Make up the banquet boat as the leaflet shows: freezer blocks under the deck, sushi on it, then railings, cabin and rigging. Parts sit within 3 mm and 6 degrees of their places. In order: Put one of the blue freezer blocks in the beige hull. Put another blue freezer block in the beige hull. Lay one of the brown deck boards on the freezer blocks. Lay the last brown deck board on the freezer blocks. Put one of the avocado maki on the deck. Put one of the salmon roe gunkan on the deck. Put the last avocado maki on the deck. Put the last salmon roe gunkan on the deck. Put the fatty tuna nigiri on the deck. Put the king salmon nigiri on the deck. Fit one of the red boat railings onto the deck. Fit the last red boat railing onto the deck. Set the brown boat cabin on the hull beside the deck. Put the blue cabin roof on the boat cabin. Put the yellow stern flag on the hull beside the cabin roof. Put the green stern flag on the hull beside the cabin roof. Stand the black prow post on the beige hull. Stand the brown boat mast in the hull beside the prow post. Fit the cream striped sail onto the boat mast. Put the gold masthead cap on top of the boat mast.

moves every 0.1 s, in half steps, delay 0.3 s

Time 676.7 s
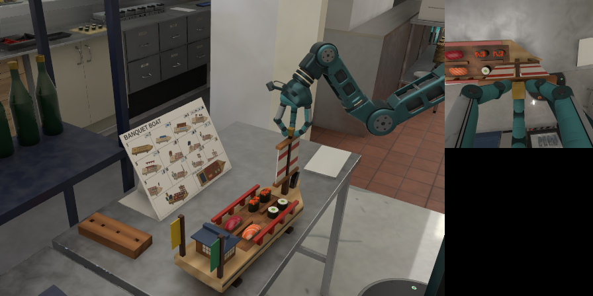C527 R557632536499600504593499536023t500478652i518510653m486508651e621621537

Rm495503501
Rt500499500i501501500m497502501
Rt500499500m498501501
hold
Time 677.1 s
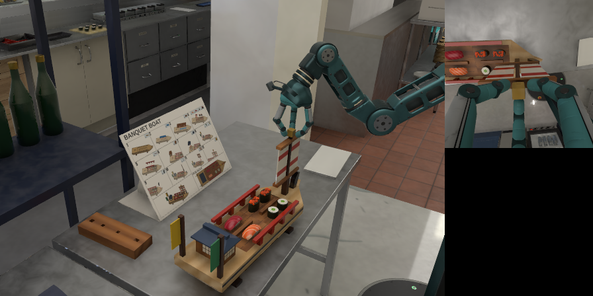C527 R557632536499600504593499536031t500476652i521512652m481511651e621621537

hold
R500490500t500497500i503502500m497502500
R499478499t500491500i508504500m492505500
R498458496t500486500i512507500m488507500
R497444489501498501500t500483500i515509500m485509500
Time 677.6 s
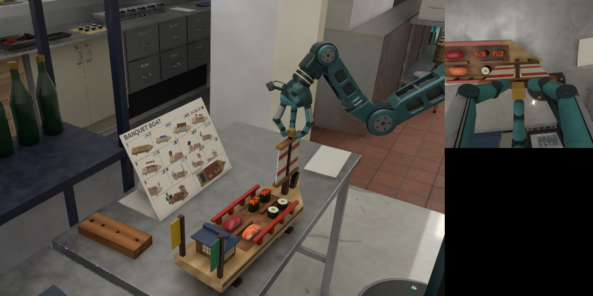C527 R557632536500600504593499536034t500475652i522513652m478512652e621621537

R484438464506492505500t500482500i516509500m484509500
R473440438510486507500t500483500i516509500m484509500
R464446414515484511500
R461452400518484513500
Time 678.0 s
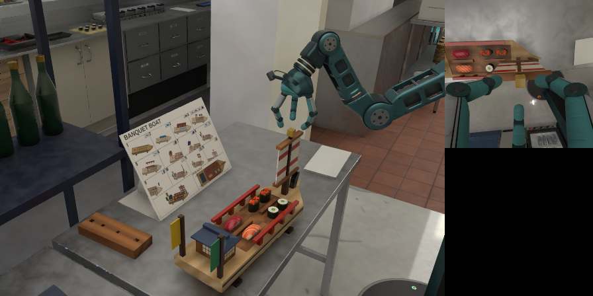C527 R556622534498600505593500537064t500459652i535520653m466520653e617616537

R462460399519482515500
R467466411518484516500
R477474436514488515500
R485484463508492510500
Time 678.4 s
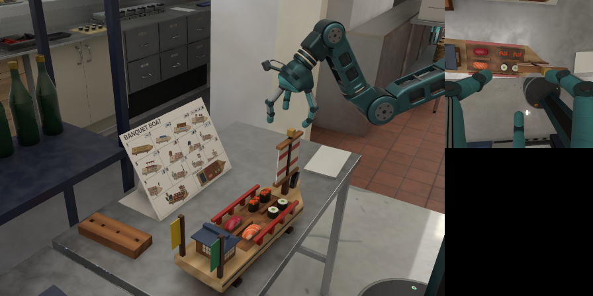C527 R548611515489598516588502548093t500445652i548527653m453527653e612606524

R492494485
hold
R500500500
hold
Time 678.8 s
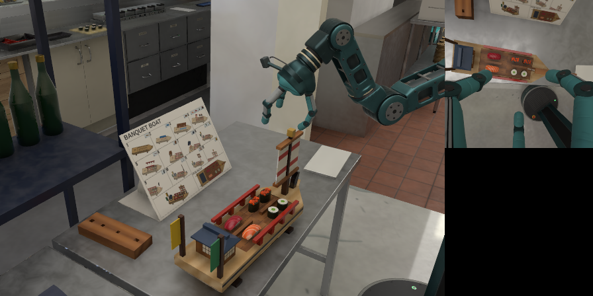C527 R543606503480595523583504555094t500445652i548528653m452528652e612601512

hold
hold
hold
hold
hold
